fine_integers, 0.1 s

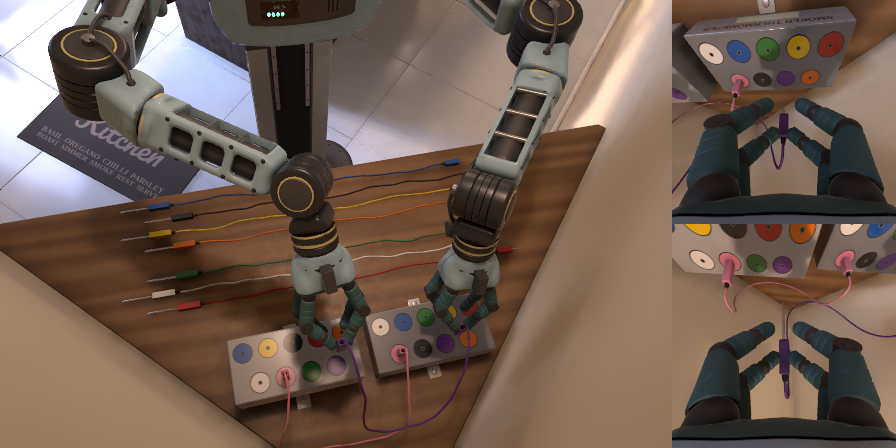R 680 -60 218, 69 7 -72, -9 100 1, 17, tips 19 -17 131, 19 17 131, -19 11 130, -19 -11 130. L 679 142 151, 47 -7 -88, 9 100 -3, 21, tips 19 19 131, 19 -18 131, -19 -12 130, -19 11 129. Base. Camera 819 -126 906, -40 13 -91, 22 98 5
67957,-5987,21837,-1066,23687,565,1746,1858,-1682,13121,1857,1684,13125,-1857,1128,13013,-1857,-1111,12988,67887,14229,15106,1167,26488,-652,2110,1856,1885,13102,1857,-1845,13111,-1857,-1169,13004,-1857,1067,12931,0,0,0

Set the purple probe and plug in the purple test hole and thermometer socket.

68360,-6027,17849,-1069,23740,585,1775,1858,-1699,13144,1857,1717,13135,-1857,-957,11916,-1857,967,11890,68231,14241,11556,1136,26555,-720,2197,1856,1915,13136,1857,-1923,13116,-1857,845,11960,-1857,-925,11877,-5,-8,2
